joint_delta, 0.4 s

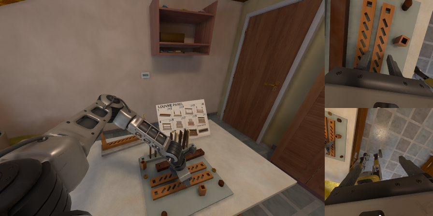R joints 122 58 -86 119 -59 107 -113, 320 -220 411, 0 0 -100, 0 -100 0, 110. L joints 90 48 -125 110 -120 41 44, 436 181 61, 29 -19 -94, -55 -83 0, 47. Torso joints 477. Base. Head 39 25. Camera 112 58 583, 70 57 -42, 63 -78 0

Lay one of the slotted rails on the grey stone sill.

L471494503484470484514500 B500500500
